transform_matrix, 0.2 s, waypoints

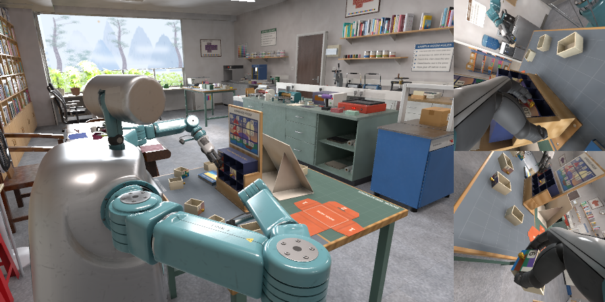R 449 -177 131, 29 -19 -94, 56 83 0, 48, tips 15 15 124, 21 78 125, 4 78 125. L 551 443 156, 42 1 -91, -1 100 0, 68, tips 15 -5 124, 21 -88 125, 4 -88 125. Base. Camera 9 -743 628, 44 85 -30, 88 -47 -3
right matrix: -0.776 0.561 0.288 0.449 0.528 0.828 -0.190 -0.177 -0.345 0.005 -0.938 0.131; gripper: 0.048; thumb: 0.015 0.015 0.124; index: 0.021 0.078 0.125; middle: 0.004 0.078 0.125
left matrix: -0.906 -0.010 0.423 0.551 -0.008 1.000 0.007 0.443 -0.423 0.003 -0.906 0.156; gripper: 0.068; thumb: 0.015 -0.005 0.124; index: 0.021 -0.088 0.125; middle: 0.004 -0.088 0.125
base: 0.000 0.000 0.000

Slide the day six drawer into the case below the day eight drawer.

right matrix: -0.838 0.413 0.356 0.437 0.382 0.911 -0.157 -0.148 -0.389 0.004 -0.921 0.124; gripper: 0.034; thumb: 0.017 0.035 0.121; index: 0.021 0.065 0.123; middle: 0.004 0.070 0.124
left matrix: -0.906 -0.013 0.423 0.520 -0.011 1.000 0.008 0.442 -0.423 0.003 -0.906 0.161; gripper: 0.069; thumb: 0.015 -0.004 0.124
